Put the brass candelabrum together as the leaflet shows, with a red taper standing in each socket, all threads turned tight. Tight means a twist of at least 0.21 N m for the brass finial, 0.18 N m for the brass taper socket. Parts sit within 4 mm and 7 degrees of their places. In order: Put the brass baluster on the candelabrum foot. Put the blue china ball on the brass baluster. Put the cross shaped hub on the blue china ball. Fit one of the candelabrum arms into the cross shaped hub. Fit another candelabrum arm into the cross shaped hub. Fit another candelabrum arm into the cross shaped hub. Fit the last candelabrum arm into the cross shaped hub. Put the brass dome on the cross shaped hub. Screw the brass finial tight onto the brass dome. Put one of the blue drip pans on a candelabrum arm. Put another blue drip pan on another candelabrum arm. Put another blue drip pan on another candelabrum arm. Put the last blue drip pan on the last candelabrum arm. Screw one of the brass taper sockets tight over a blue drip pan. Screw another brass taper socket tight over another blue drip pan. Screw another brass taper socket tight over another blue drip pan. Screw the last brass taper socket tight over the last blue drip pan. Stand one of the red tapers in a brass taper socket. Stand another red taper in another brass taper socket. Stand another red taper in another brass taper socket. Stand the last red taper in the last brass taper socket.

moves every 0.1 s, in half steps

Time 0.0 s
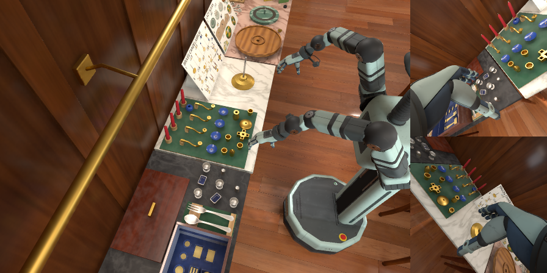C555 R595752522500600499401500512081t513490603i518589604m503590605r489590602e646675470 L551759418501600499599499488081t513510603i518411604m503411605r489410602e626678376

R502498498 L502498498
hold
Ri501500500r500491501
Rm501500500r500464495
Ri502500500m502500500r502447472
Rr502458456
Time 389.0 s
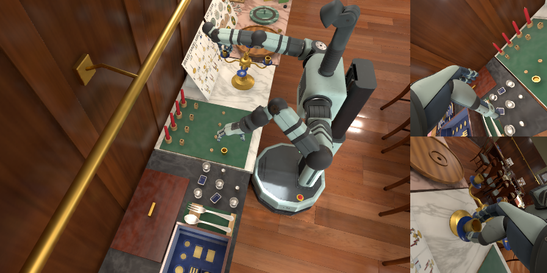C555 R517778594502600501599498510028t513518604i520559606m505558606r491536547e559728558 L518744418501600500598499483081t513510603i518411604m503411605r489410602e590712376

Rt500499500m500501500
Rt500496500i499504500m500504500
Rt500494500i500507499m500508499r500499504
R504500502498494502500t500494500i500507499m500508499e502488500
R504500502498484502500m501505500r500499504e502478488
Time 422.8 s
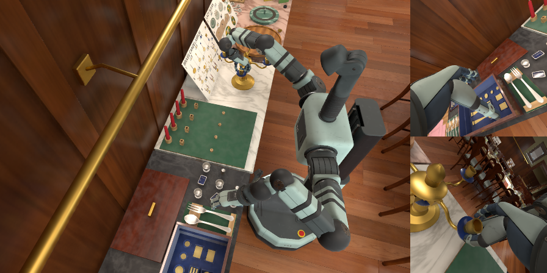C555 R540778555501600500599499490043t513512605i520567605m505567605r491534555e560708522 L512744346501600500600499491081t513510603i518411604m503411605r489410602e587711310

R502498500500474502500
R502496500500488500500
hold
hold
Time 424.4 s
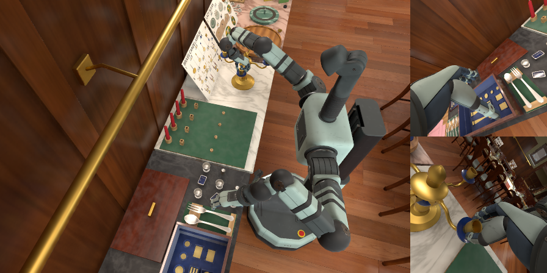C555 R540777555500600501599500484025t513518604i520555606m505556605r491534555e557706516 L512745346501600500600499491081t513510603i518411604m503411605r489410602e587712311

R502500500500582502500t502525493i498491497m499490496r500500497
R502500500500598500500t503526492i498489497m499489496
R502498498500580500500t503523493r500500498
R502498498500552500500t504525491i498488496m500488495r500500498
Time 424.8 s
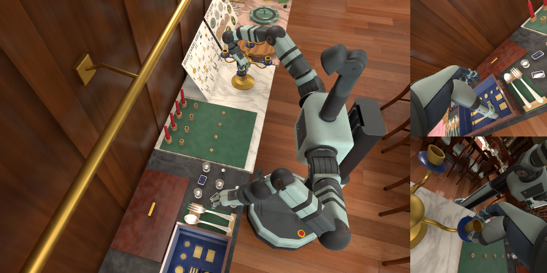C555 R540777555500600501572500430023t512521604i520556605m505556605r491534552e572704532 L512744347501600499600499491081t513510603i518411604m503411605r489410602e587712310

R502500498500540500500t504527490i498487495m500487494r500500498
R502500498500536500500r500500498
R502498498500536502500m500487495r500501498
R504498498500542502500
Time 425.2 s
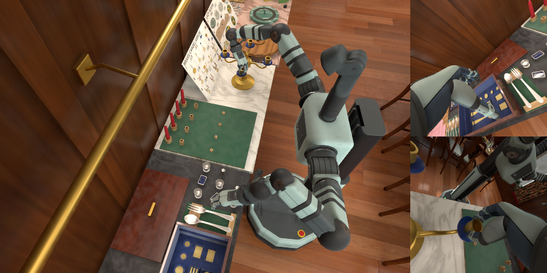C555 R540777555500600501549500413023t512521604i520556605m505556605r491534549e578704537 L512744347501600500600499491081t513510603i518411604m503411605r489410602e587711311

R504498500502568500500
R502498500502596500500r500501498
R502498498500610500500t504528489i498486495m500486494
R504498498500612500500
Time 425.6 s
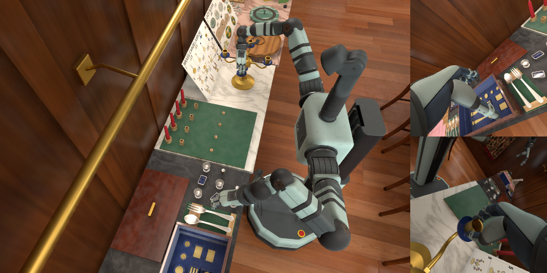C555 R540777555501600501478501402023t512521604i520556605m505557605r491536547e592700541 L512744347501600500600499491081t513510603i518411604m503411605r489410602e587711310

R504500500500610500500t504529489i498485495m500485494r500501499
R502500500500610500500e562456480
R502500498500612500500
R504500500500612500500e489434434
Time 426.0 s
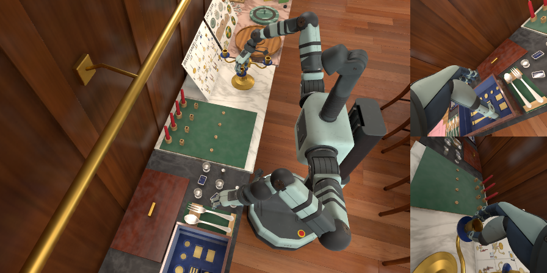C555 R540777555501600500412501452022t511521604i521555605m506557605r491536546e605690537 L512744347501600500600499491081t513510603i518411604m503411605r489410602e587711310

R504500500502612500500e447432410
R504500500502612500500e411442391
R504498500502612500500e383462375
R504500500500612500500e387480371
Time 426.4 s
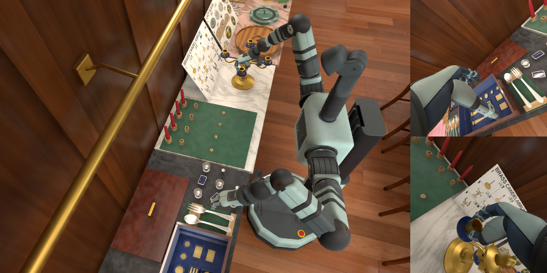C555 R540777555500600499406500534022t512521604i522555605m506557605r491536546e589678514 L511744346501600499600499491081t513510603i518411604m503411605r489410602e587711311

R504500500500608500500
R504500500500604500500
R504500500500604498500
R504500500500606498500
